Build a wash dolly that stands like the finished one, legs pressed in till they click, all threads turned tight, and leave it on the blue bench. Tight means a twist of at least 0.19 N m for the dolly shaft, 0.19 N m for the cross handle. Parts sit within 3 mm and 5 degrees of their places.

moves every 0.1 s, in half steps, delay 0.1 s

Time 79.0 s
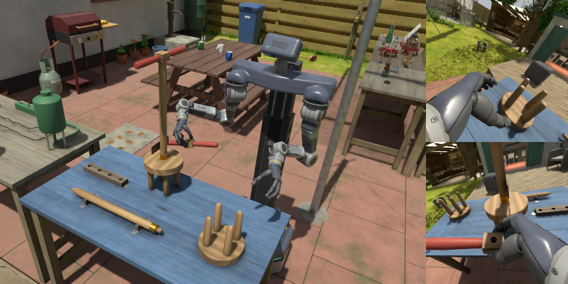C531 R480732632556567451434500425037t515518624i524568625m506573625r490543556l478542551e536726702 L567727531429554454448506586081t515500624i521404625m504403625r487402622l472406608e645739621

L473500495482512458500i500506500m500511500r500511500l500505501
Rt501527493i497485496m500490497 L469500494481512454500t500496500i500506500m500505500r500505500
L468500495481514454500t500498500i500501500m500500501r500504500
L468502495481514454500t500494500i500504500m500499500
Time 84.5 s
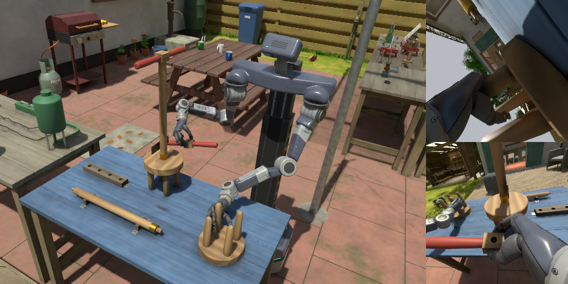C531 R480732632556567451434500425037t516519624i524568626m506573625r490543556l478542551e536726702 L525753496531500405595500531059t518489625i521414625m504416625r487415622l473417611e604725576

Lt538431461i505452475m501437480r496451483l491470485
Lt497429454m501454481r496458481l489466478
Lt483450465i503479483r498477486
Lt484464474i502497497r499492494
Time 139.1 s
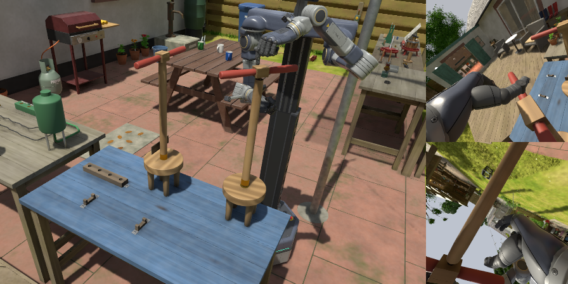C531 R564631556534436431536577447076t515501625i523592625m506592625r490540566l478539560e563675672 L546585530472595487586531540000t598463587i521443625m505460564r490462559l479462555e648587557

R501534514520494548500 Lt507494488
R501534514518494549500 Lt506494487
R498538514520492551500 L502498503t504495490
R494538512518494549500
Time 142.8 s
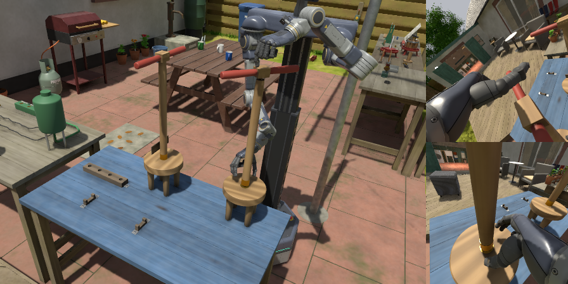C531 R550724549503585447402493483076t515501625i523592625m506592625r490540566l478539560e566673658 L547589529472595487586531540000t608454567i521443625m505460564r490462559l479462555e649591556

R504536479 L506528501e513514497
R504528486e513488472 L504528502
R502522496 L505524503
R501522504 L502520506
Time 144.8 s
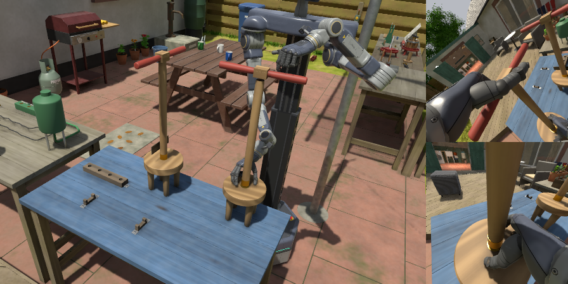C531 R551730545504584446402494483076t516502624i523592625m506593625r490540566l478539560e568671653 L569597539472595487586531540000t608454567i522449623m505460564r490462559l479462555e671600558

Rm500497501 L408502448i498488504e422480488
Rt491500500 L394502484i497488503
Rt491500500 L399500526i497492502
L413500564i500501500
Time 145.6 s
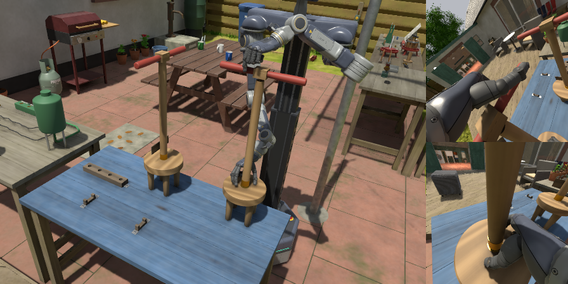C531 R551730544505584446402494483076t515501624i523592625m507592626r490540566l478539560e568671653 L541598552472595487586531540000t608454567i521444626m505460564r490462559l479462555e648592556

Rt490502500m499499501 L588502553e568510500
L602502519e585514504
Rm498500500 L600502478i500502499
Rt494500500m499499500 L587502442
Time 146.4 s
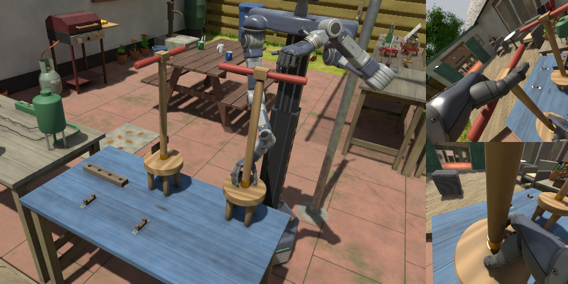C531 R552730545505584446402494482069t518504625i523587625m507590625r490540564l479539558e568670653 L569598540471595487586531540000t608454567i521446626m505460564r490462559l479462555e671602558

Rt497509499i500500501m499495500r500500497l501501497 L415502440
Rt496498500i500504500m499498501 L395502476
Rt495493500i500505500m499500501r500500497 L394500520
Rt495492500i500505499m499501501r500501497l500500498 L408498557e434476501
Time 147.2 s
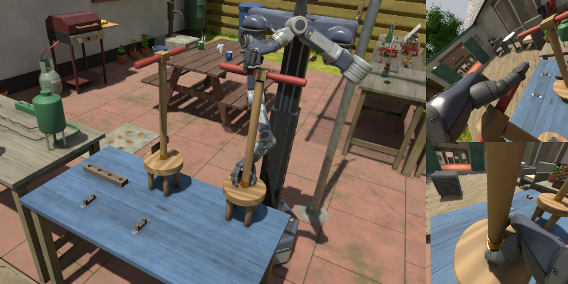C531 R551730544503584446402493483058t520515624i523589625m508587624r490541559l479541553e568670652 L539599548472595487586531540000t608454567i521445626m505460564r490462559l479462555e646594556

Rl500499503 L581502561e566502499
Rt495489500i500501500r500500503 L599502529e581516503
Rm499505501 L603500488e590526508
Rr500500502l501500501 L594502451e584532513
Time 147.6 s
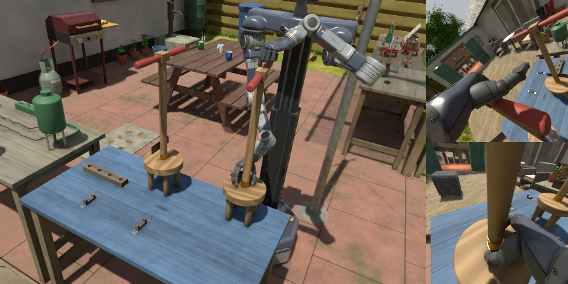C531 R551730544503584446402493483062t521512625i523591626m508587624r490541563l478540557e568671653 L560599558471595486586532540000t608454567i521445626m505460564r490462559l479462555e664597557

L564502419e560532511
Rl500500501 L529502401i500502499
L488500397
L457500409
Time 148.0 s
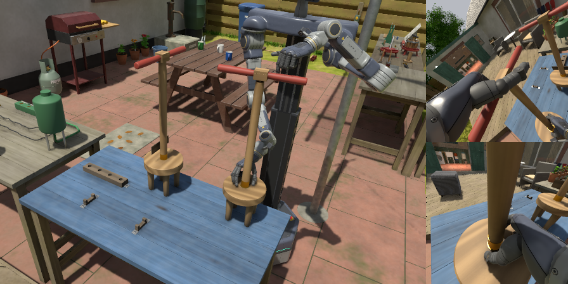C531 R551730545503584446402493483063t521512625i523591626m508588624r490541564l479540557e568671653 L570599541471595487586531540000t608454567i521447625m505460564r490462559l479462555e672602558

Rr500500501 L464502447
Rt494491500 L486502486
hold
L502498503
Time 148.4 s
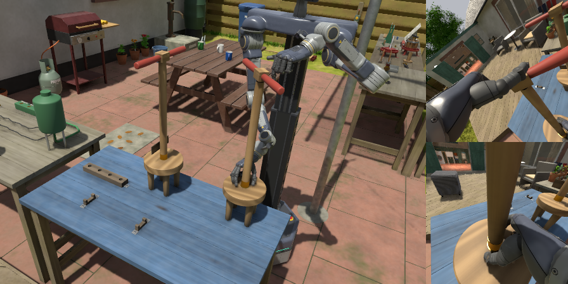C531 R551730544504584446402493483064t521511625i523591626m508588624r490541565l478540558e568671653 L564600531472595487586531540000t608454567i521447625m505460564r490462559l479462555e665602557

Rl501500501 L494498499
L453500489e462482494
L410502486e427474491
L395502512e417474494
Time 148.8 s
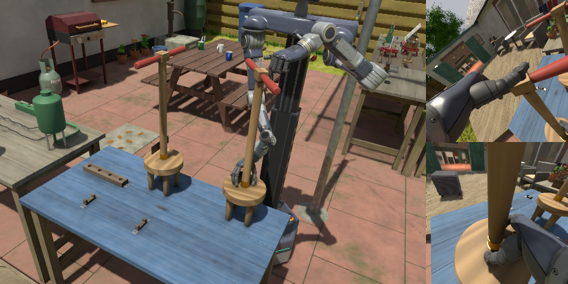C531 R551730544503584446402493483064t521512625i523591626m508590624r490541565l479540559e568671653 L558599529472595487586531540000t608454567i521449624m505460564r490462559l479462555e662600556

L399502546
L429500578
L465500598
L509500602e506488501
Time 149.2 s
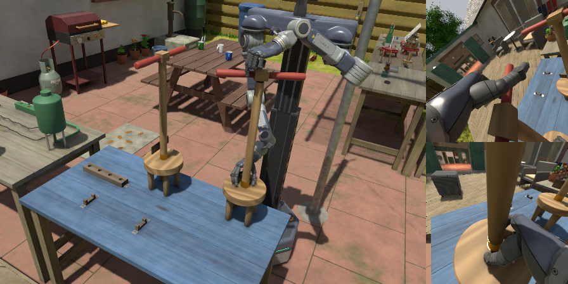C531 R551730544504584446402493483065t521510625i523591626m508588624r490541565l479540559e568670653 L539600544472595487586531540000t608454567i521447625m505460564r490462559l479462555e646596556

L544502595e530492499
L577502569e556504500
L597500536e575514502
L603502495e587524508
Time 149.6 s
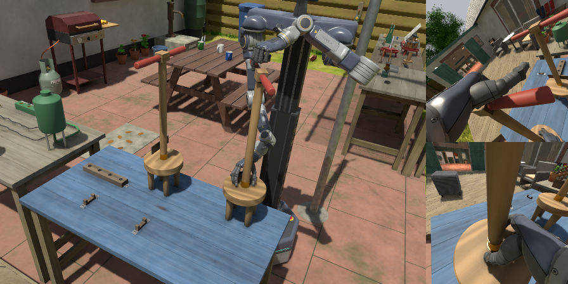C531 R551730544504584445402493483065t521510625i523591626m508589624r490541565l479540559e568671653 L551600559472595486586532540000t608454567i521446625m505460564r490462559l479462555e653595556

L596502457e587532513
L570502424i500501500e561532513
L540502402e532526508
L498502397e494508499
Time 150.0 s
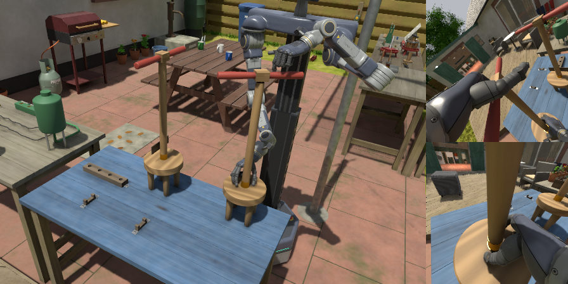C531 R551730544504584446402493483065t521510625i523591626m508589624r490541565l479540559e568671653 L570600545472595487586531540000t608454567i521446626m505460564r490462559l479462555e672603558

L460502404
L424502430
L401502461
L393500503
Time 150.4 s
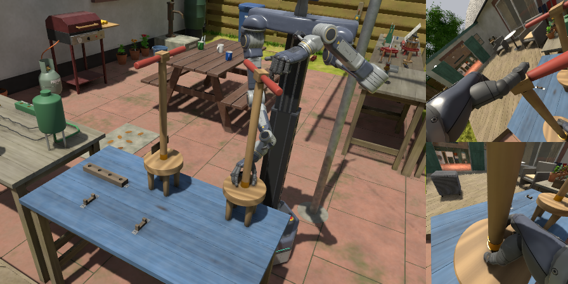C531 R551730544504584446402493483065t521510625i523591626m508590624r490541565l479540559e568670653 L556601529472595488586530540000t608454567i521448625m505460564r490462559l479462555e658601556

L398500539e425474498
Re500504497 L423500573
L456498596
L499498605
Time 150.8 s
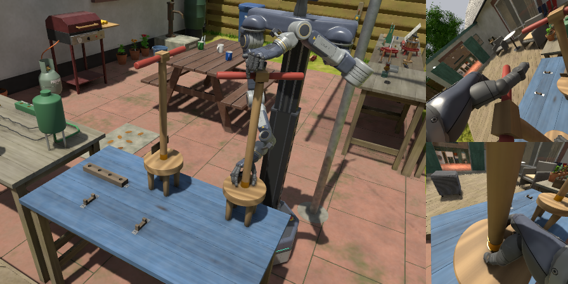C531 R551730544504584446402493483066t521509625i523591626m508589624r490541565l479540559e568670653 L540601540472595487586531540000t608454567i521447625m505460564r490462559l479462555e647597556

L537500598e527490499
L571502574
L593502544
L602502504
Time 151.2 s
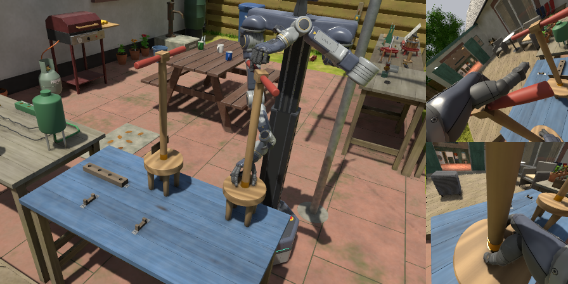C531 R551730544504584446402493483066t521509625i523591626m508589624r490541565l479540559e568670653 L550601559472595486586532540000t608454567i521445626m505460564r490462559l479462555e652596556

L599502468e591528512
L576500432
L547500407
L505502397
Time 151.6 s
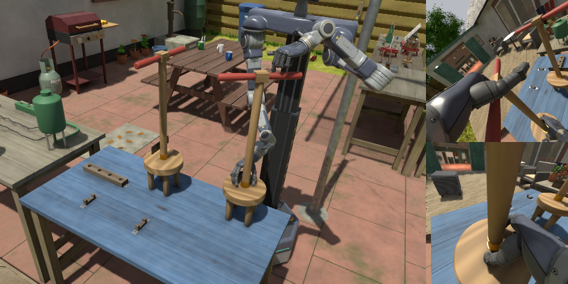C531 R551730544504584446402493483066t521510625i523591626m508590624r490541565l479540559e568671653 L569601549471595487586531540000t608454567i521446626m505460564r490462559l479462555e670602558

L468502401e465498492
L429502423e439484487
L406500452e420476486
L395500493
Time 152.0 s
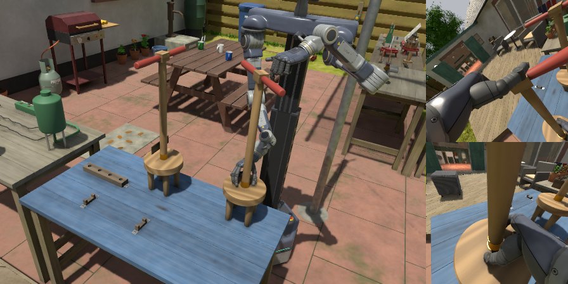C531 R551730544504584446402493483066t521510625i523591626m508590624r490541565l479540559e568670653 L557602529472595488586530540000t608454567i521448625m505460564r490462559l479462555e659601556

L398500532
L418500567
L446500593e461482503
L489500605e493486501
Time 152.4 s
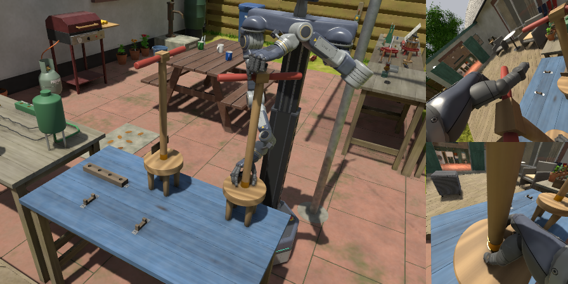C531 R551730544504584446402493483066t521509625i523591626m508589624r490541565l479540559e568671653 L540602538472595487586530541000t608454567i521447625m505460564r490462559l479462555e647599556

L526500604e517492499
L553500590e534498498
L569502575e546500500
L579502539
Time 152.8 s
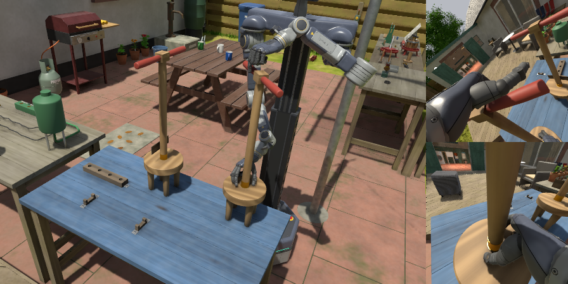C531 R551730544504584446402493483066t521509625i523591626m508589624r490541565l479540559e568670653 L547602560472595486586532540000t608454567i521446626m505460564r490462559l479462555e650597556

L584500503
L590500478
L594502464e588532518
L595502456e585534524
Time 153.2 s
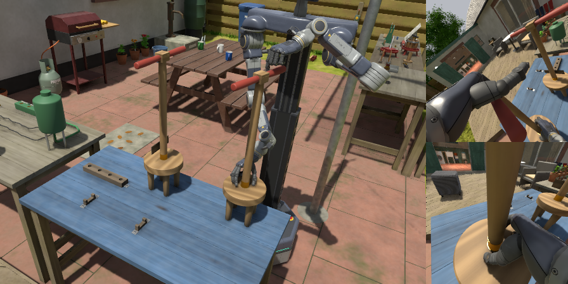C531 R551730544504584446402493483066t521509625i523591626m508589624r490541565l479540559e568671653 L566602560471595487586532540000t608454567i521445626m505460564r490462559l479462555e665601557

L593500450e579536529
L585500443e568532531
L573500437
L541502439
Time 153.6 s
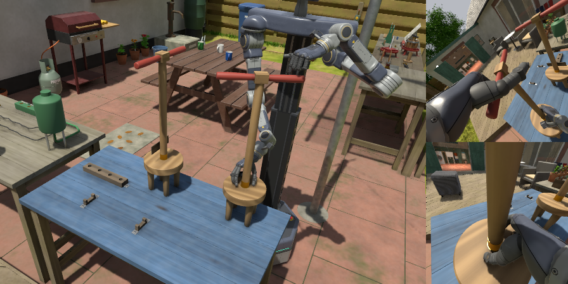C531 R551730544504584446402493483066t521510625i523591626m508589624r490541565l479540559e568670652 L586602549471595487586532540000t608454567i522446626m505460564r490462559l479462555e683609563

L511502443
L493500452
L490500465
L490500475
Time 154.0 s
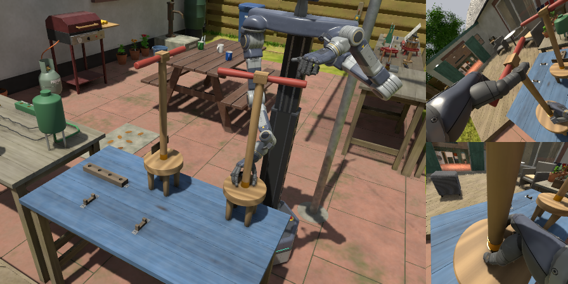C531 R551730544503584446402493483066t521509625i523591626m508589624r490541565l479540559e568670652 L589602537472595487586531540000t608454567i521447625m505460564r490462559l479462555e685612564

L494500482
L497502490
hold
hold
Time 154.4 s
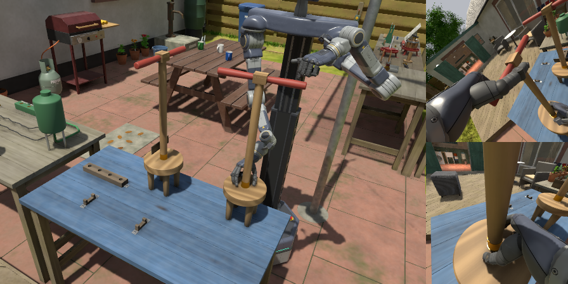C531 R551730544503584445402493483066t523509625i523591626m508589624r490541565l479540559e568670652 L588602534472595487586531540000t608454567i521448625m505460564r490462559l479462555e683611564

hold
R497504510 L501490514
R497488512 L504476525
R495476517 L503460520
R497464522t498497500i500501500r500499501l500499501 L500450513e498462494
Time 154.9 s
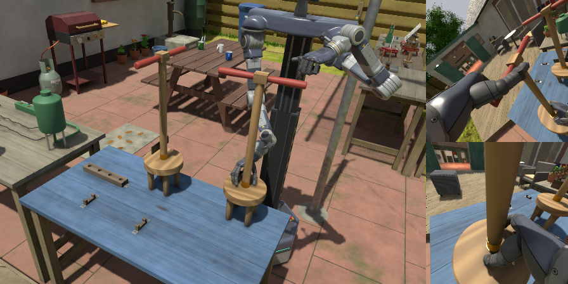C531 R551729545503585447402493483073t516504625i523591626m507592625r490541565l479540559e568671655 L589599536472595487586531540000t608454567i521447625m505460564r490462559l479462555e684608563

R498462527 L500454510501494504500
R499466524 L503462508503490508500
R498480514 L504478505
hold
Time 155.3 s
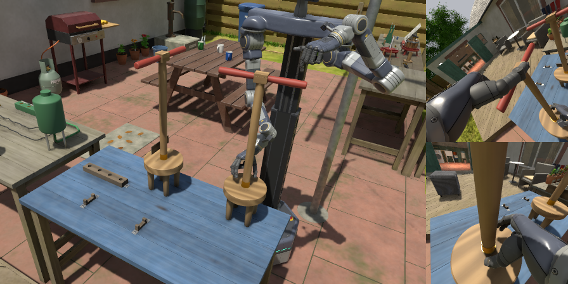C531 R551721550503585447402493483076t515501625i523592626m507592625r490540566l479539559e566673660 L590590537469594487583533545000t608454567i521446626m505460564r490462559l479462555e684603563

hold
hold
hold
R499498506
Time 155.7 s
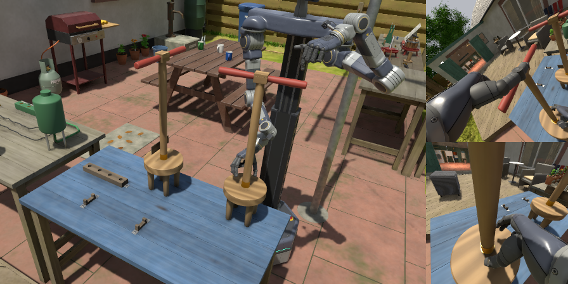C531 R551721550503585447402493483076t515501625i523592626m507592625r490540566l479539560e566673660 L590590537469594487583533545000t608454567i521446626m505460564r490462559l479462555e684603563

L498498507
L496498508
hold
hold
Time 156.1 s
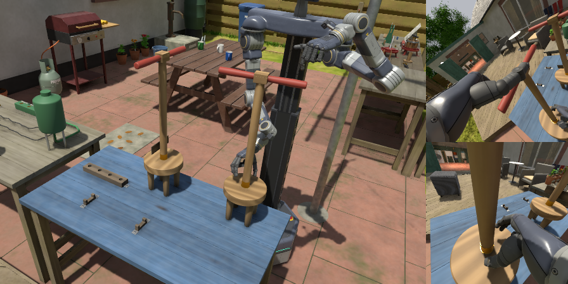C531 R551721550503585447402493483076t515501625i523592626m507592625r490540566l479539560e566673660 L589590537469594487583533545000t608454567i521446626m505460564r490462559l479462555e684603563

hold
R499484511t500493500i500507500m500508501 L523494500504482512500t489513521i502477501m500496533r500499505l500500504
R496470524 L549490497510466525500t470528541i502461500m501454561l500500503
R490464539499498498500i500506500 L566490496512462531500t443539550i502458499m501446556l500500503
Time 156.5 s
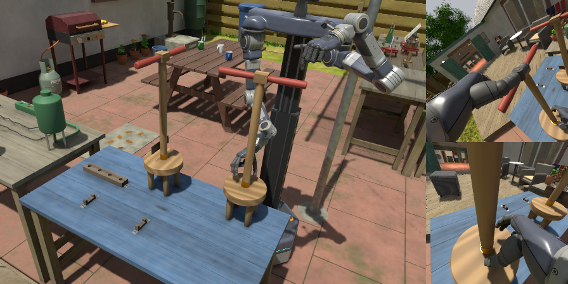C531 R550720551503585447402493483079t515500625i523594626m507593625r490540566l479539560e566673661 L591590537467593487579535550000t607456571i522442626m506462570r490462560l479462555e685604564

R478462550499496498500 L575494495512462531500t417539537m501451527l500499501e553550542
R467466559496494498500 L577498491515462532500t433525518m501472504r500499502l500499502e553548548
R459470565496494498500 L574502490516462530500t462513504
R455474566498496497500 L571504490516462530500t490504499m500493500
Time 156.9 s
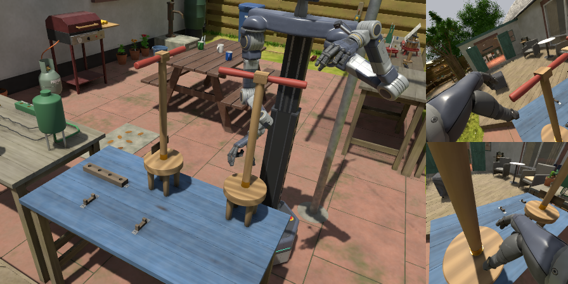C531 R547712561506584446402494480091t515494625i524600626m507600626r490540566l479539560e560675672 L607588534449584483551545573083t527502625i524401625m506408625r490461564l479462558e698615573

R455476566496498495500 L570506488518462529500t498501499
R456478567495498497500 L567506488519464531500t499500500
R456480570493498498500 L562506492519464531500e518534539
R456482570491498495500 L557506491522464531500e514528534
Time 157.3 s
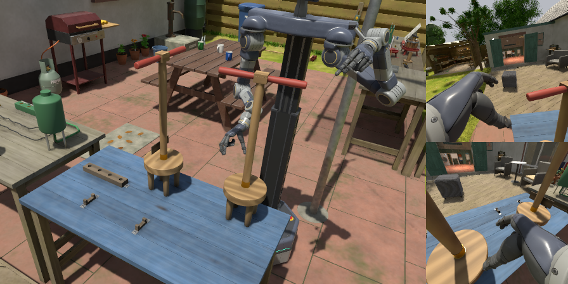C531 R537706575509582444403496478091t515494625i524600626m507600626r490540566l479539560e552674689 L622589531435573477516542589090t516505624i524401625m506401625r490460566l479461560e703626583

R456484570488500494500 L551506490522466531500e508524527
R457484572486502496500 L547508491522468531500
R460484572485504494500e473454585 L543508489525468531500
R466484567484504492500e482450578 L543506489525470531500
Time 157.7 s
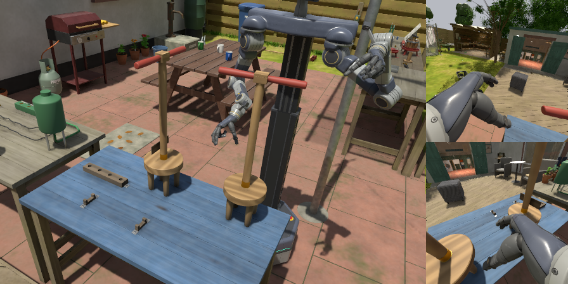C531 R526702592512576436402497478091t515494625i524600626m507600626r490540566l479539560e543664712 L635590528425558469479523595090t515506625i524401625m506401625r490460566l479461560e706633591

R473484557482504494500e496454567 L545504490522474528500
R481486543486504496500 L545502490517480522500
R486490531492504496500 L539500492512486516500
R494494515 L523500497506494508500
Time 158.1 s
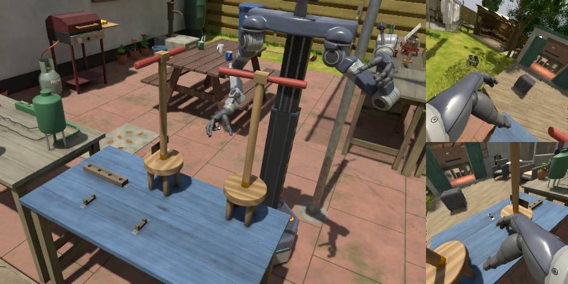C531 R521699602513568428402500481091t515494625i524600626m507600626r490540566l479539560e543657722 L643591525421549464460504592090t515506625i524401625m506401625r490460566l479461560e706635593

hold
R500500503
L497498502
hold
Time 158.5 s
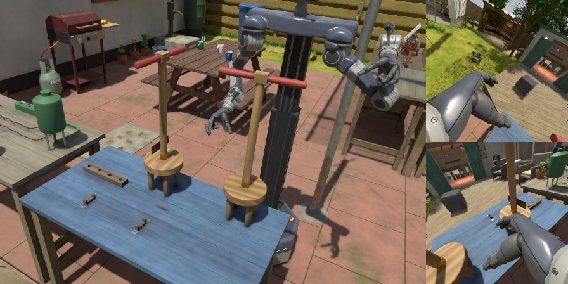C531 R521698604513567427402500482091t515494625i524600626m507600626r490540566l479539560e543655724 L647591524420547463458500591090t515506625i524401625m506401625r490460566l479461560e706635593

R500500503
hold
hold
hold
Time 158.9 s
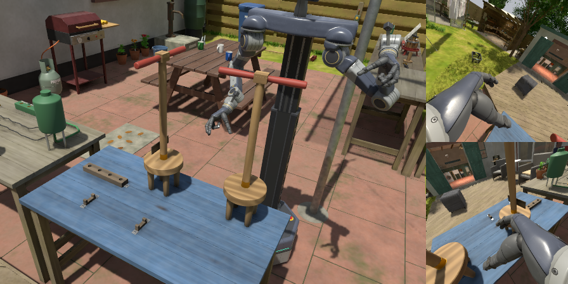C531 R521698604513567427402500482091t515494625i524600626m507600626r490540566l479539560e543655724 L646591524420547463458500591090t515506625i524401625m506401625r490460566l479461560e706635593

hold
hold
hold
hold
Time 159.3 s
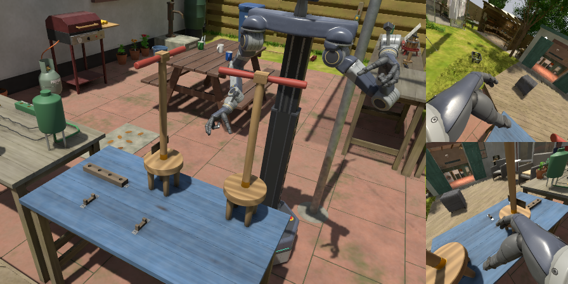C531 R521698604513567427402500482091t515494625i524600626m507600626r490540566l479539560e543655724 L646591524420547463458500591090t515506625i524401625m506401625r490460566l479461560e706635593

done
